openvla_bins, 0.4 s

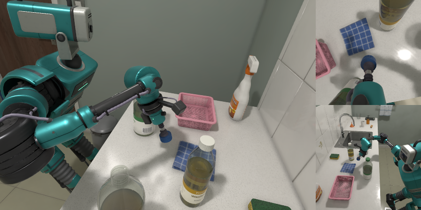R 23 90 528, 36 83 43, -41 55 -73, 0. Camera 470, 7 -84 -54

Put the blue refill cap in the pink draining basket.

173 84 161 130 105 106 0
